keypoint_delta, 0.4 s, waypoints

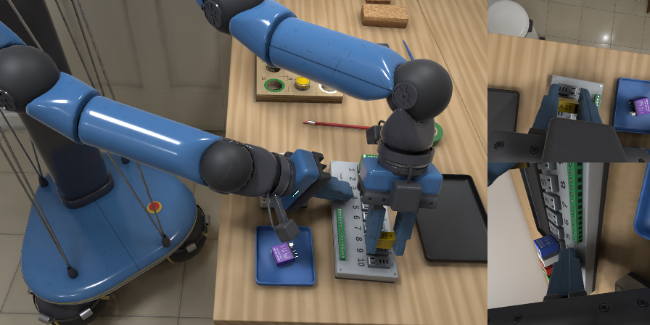R 170 581 428, 86 49 17, -48 87 -7, 0. L 207 547 312, -4 91 -42, -100 0 8, 28. Camera 617, 1 77 64, 100 -1 0

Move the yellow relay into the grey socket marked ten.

R498525501494510501492509502 L502509481528501497473500501
